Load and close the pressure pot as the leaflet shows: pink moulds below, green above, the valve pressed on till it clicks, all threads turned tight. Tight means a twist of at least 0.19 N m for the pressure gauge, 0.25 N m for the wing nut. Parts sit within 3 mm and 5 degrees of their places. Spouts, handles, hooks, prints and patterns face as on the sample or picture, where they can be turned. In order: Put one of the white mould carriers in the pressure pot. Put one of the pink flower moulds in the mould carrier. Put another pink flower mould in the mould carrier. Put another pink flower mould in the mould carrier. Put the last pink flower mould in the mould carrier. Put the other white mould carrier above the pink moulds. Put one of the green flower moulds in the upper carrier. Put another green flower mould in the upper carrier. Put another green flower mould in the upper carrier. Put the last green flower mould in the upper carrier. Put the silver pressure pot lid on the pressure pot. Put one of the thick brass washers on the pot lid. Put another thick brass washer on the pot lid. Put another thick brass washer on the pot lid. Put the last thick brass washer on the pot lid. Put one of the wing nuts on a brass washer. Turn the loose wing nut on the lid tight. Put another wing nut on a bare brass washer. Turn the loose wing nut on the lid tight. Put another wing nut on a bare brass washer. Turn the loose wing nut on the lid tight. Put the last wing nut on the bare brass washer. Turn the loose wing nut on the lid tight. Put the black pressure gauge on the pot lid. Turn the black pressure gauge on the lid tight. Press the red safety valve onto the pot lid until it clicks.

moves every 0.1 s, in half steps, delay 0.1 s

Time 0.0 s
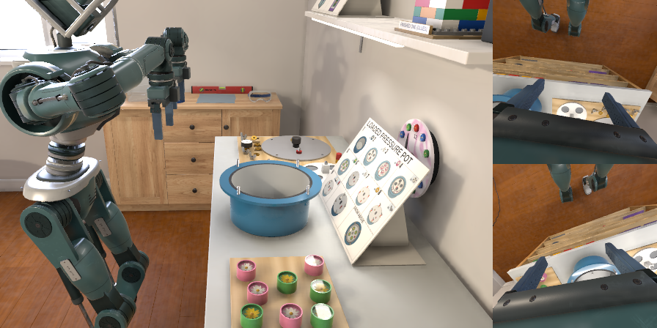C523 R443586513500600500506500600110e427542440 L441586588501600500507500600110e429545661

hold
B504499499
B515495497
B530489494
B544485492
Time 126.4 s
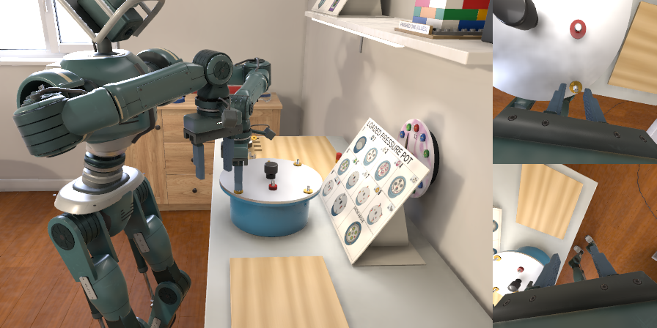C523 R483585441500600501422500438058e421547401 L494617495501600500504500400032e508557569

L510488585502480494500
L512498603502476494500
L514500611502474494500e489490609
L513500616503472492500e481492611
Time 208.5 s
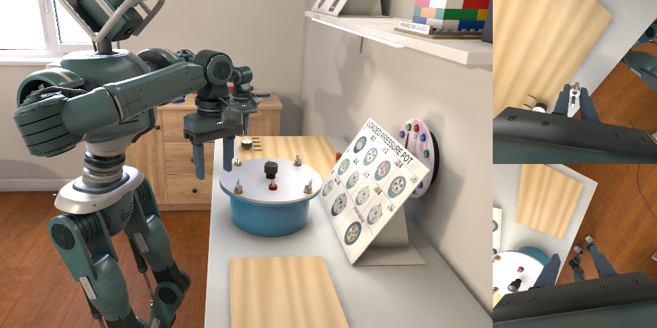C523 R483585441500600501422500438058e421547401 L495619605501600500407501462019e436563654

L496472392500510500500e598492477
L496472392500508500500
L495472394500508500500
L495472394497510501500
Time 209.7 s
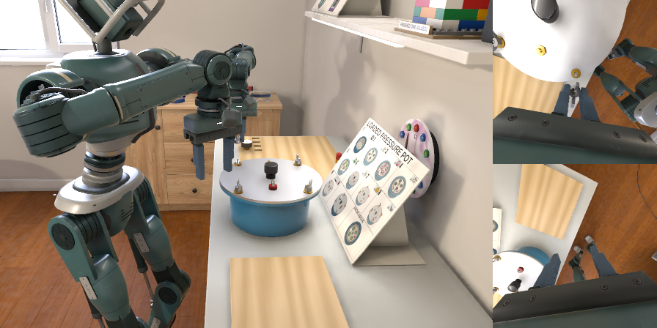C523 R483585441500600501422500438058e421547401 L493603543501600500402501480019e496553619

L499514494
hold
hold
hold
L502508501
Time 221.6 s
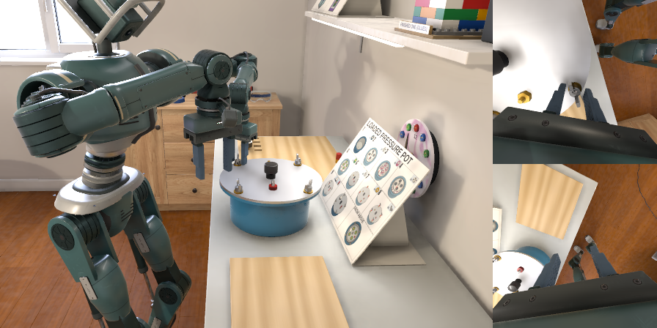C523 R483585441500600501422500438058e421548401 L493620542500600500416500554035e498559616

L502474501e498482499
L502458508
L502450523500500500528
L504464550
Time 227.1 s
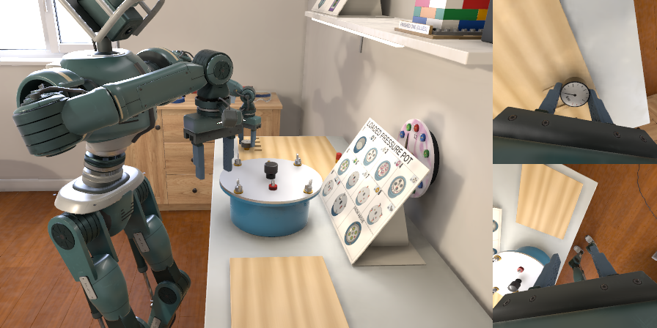C523 R483585441500600501422500438058e421547401 L501648656500600501418500558049e432563655

L506450480
L507436464500494500500
L507442445500466500500
L508456432500434500500e510502499
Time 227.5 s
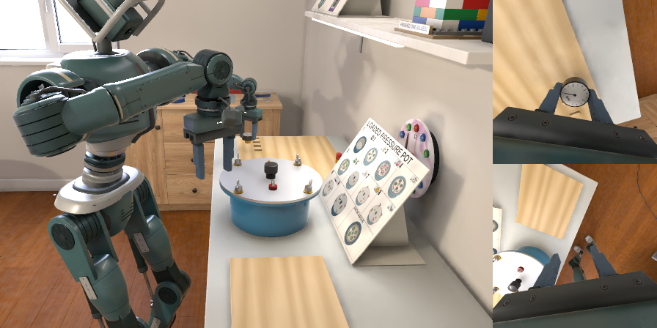C523 R483584441500600501422500438058e421547401 L502637650500600501416500554049e430564655

L510464414500420500500e520506499
L514464402500422500500e532502499
L513464394500422500500e542498498
L512464393500422500500e548502495
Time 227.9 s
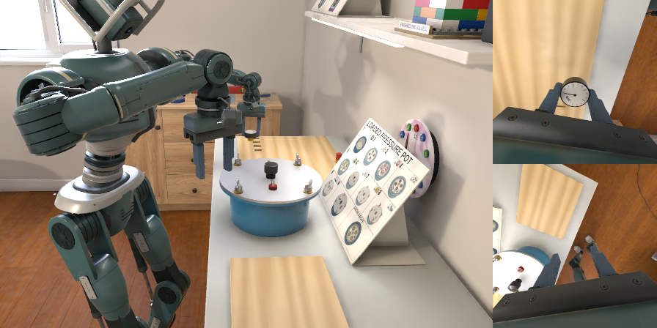C523 R483585441500600501422500438058e421547401 L505629632500600501400500502049e433563655

L512462393500422500500e556500494
L513464394498422499500
L512466396498422499500
L513462394500422500500
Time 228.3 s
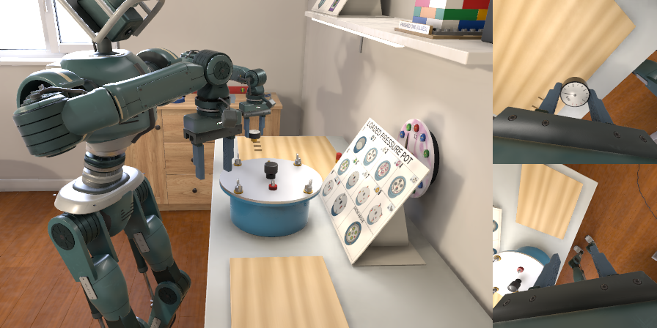C523 R483585441500600501422500438058e421547401 L508621609500600501415500448049e445563653

L512462396500424500500
L513464394500422500500
L512464396501422498500
L512464396501422498500
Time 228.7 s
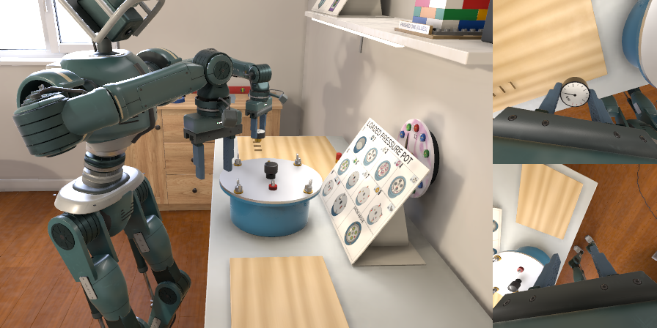C523 R483585441500600501422500438058e421547401 L511614587499600501455500411049e463561648

L512462396500422500500e584474440
L513462394498422499500
L513462394501422498500
L511464395500422500500
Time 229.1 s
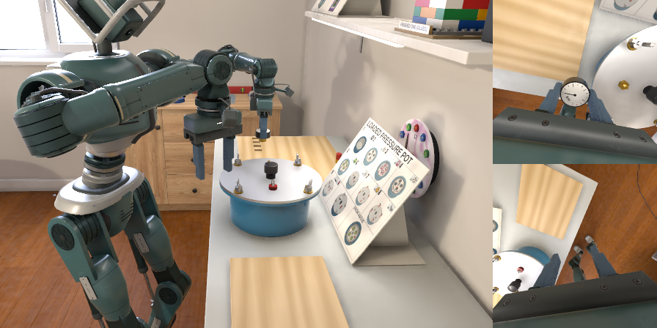C523 R483585441500600501422500438058e421548401 L513606565500600501509501400049e482556635

L512464396500424500500
L514466402499426497500
L510474418499436497500
L507484441498450499500
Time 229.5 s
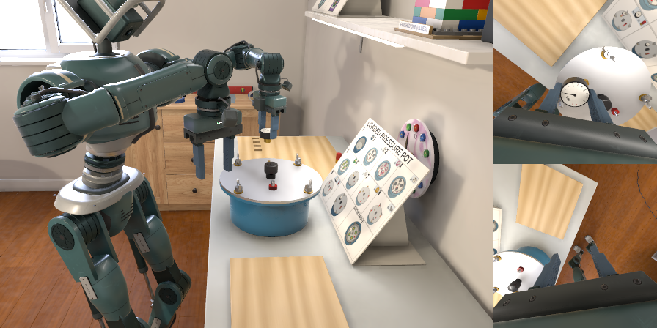C523 R483585441500600501422500438058e421548401 L516598544500600501559501420049e496551617

L505500467500472500500
L503512485500490500500
L502512494
hold
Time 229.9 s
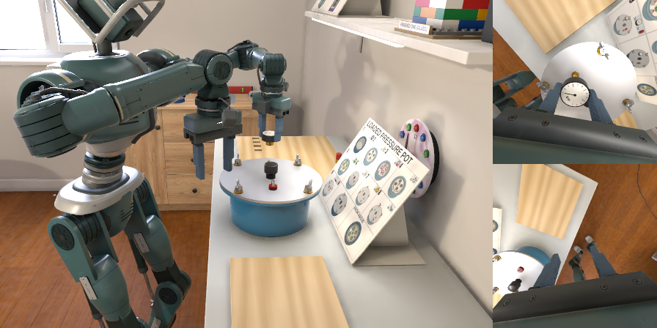C523 R483585441500600501422500438058e421548401 L517599537500600501573501431049e500549610

hold
hold
L497508501
L497520501
L497540501498500499500
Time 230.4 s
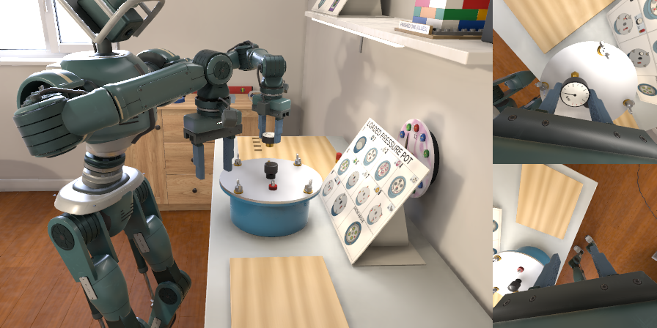C523 R483585441500600501422500438058e421548401 L517600537500600501572500431049e500550609

L500552500
L500546500
L500534500
L498524499e501500498
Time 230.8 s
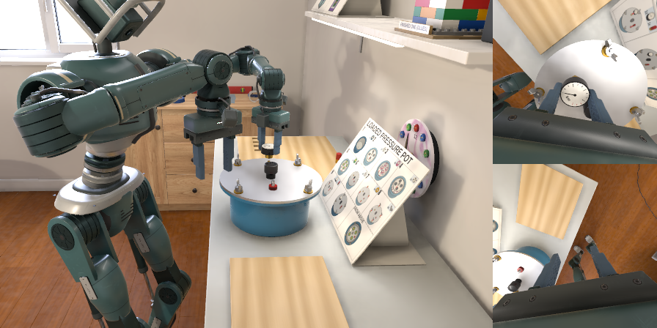C523 R483585441500600501422500438058e421548401 L517610537500600500573500431049e500553610

L499518502
L500514500
L500516500
hold
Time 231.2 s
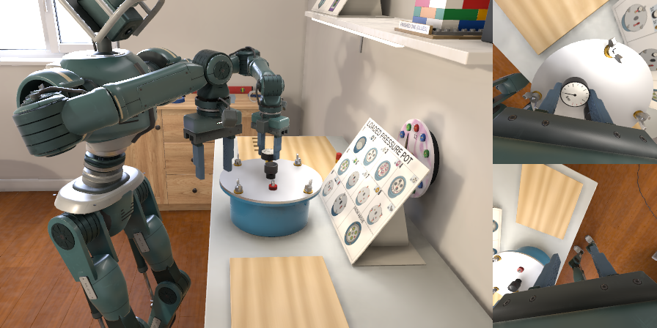C523 R483585441500600501422500438058e421547401 L517614537501600500573499431049e500554610

hold
hold
L497506501500510500500
L497506501500526500500
L497506501499560502500
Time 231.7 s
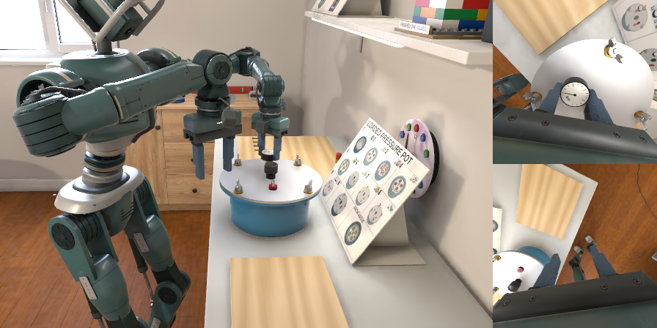C523 R483585441500600501422500438058e421547401 L517614537501600500571499430049e500554610

L498506499499590502500
L498506499500604500500
L498506499500606500500
L498506499500608500500
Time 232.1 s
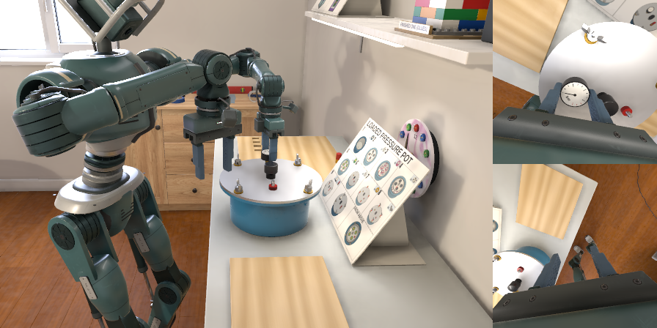C523 R483584441500600501422500438058e421547401 L517614537501600500523499403049e500555610

L498506499500608500500e500500500
L498506499500608500500
L498506499500608500500
L498506499500608500500
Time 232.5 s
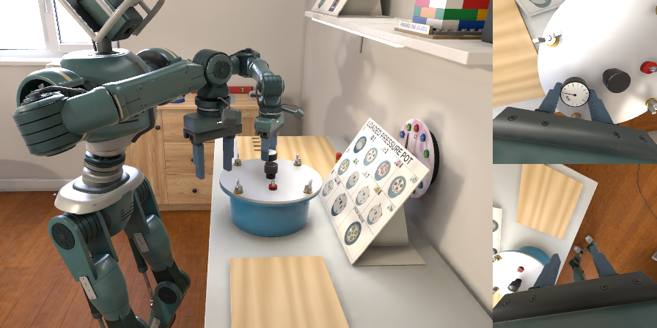C523 R483584441500600501422500438058e421547401 L517614537501600499449500414049e500556610

L498506499500608500500
L498506496500608500500e501502498
L498506496500608500500
L498506496500608500500
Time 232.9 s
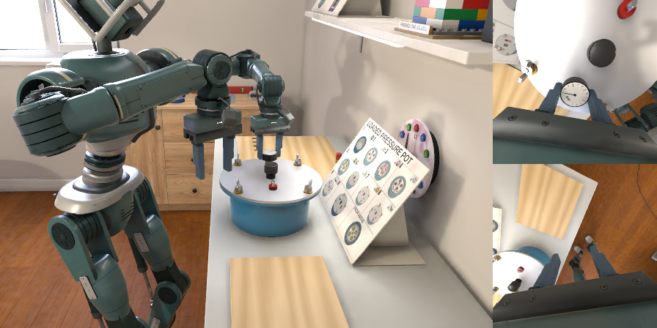C523 R483584441500600501422500438058e421547401 L517614537501600499403500474049e500556611

L497506498500608500500
L497506498500608500500e500500500
L497506498500608500500
L497506498500608500500
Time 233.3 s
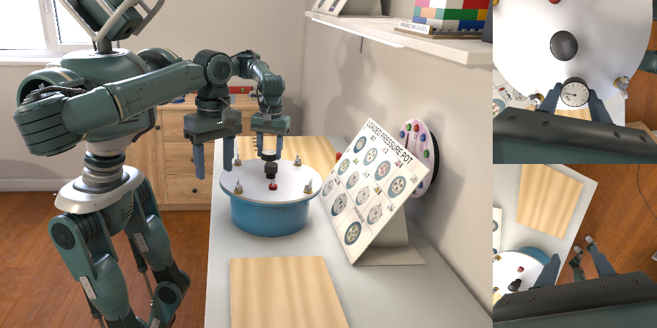C523 R483585441500600501422500438058e421547401 L517614537501600499413501549049e500557611

L495506497500608500500
L495506497500608500500
L495504497500608500500e500498500
L494504498501608503500
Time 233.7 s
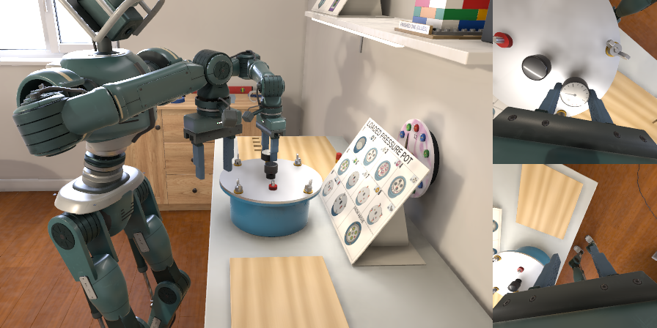C523 R483585441500600501422500438058e421547401 L517614537501600500471501596049e501557610

L496504500501608503500
L496504500501608503500
L496504500502608501500
L496504500502608501500e501500498
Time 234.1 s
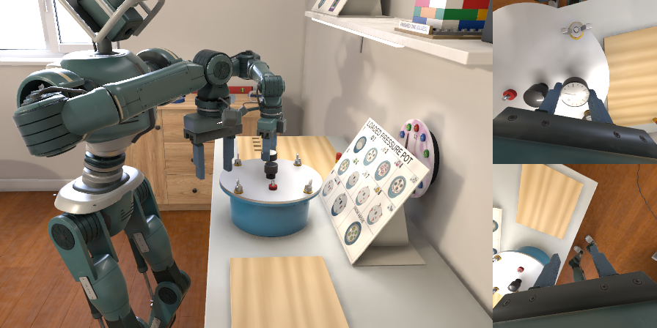C523 R483585441500600501422500438058e421547401 L517614537501600499546500589049e501557610

L496504500502600501500
L496504500502566501500
hold
hold
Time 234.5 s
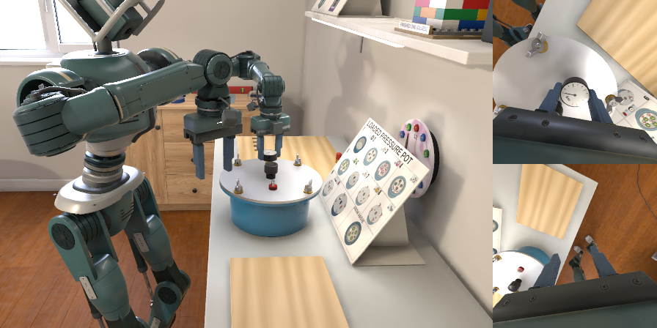C523 R483584441500600501422500438058e421547401 L517614537501600499590500543049e501558610

hold
L496504500502502501510
hold
hold
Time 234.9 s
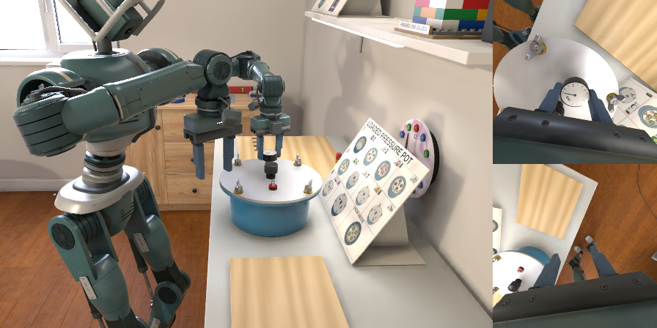C523 R483585441500600501422500438058e421547401 L517614537500600500591500541054e501558610

L500500500500500500500
L502500501500476500500
L502500501500432500500
L500500500500398500500e499492502
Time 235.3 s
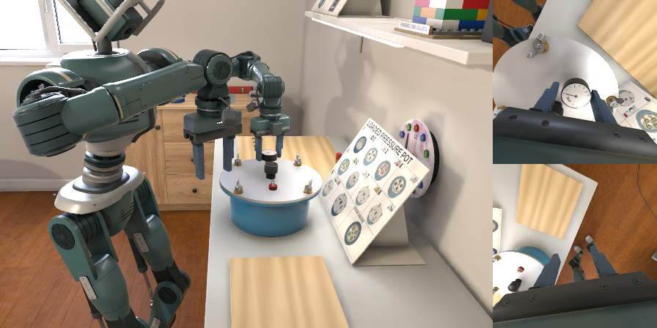C523 R483585441500600501422500438058e421547401 L517614537500600500586500552059e501558610

L500500500500388500500
L500500500500388500500
L500500500500388500500
L500500500500386500500
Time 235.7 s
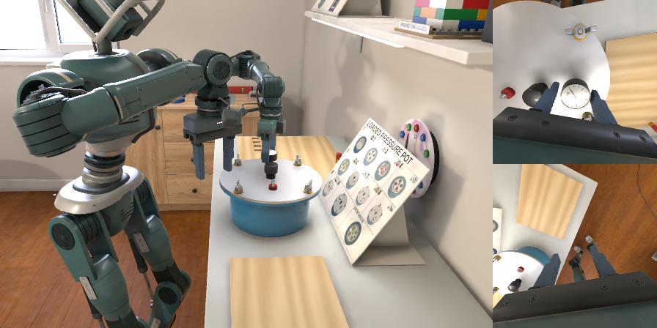C523 R483584441500600501422500438058e421547401 L517614537500600500522500598059e501557610

L500500500500386500500
L500500500500388500500e499492502
L500500500500388500500
L500500500500388500500
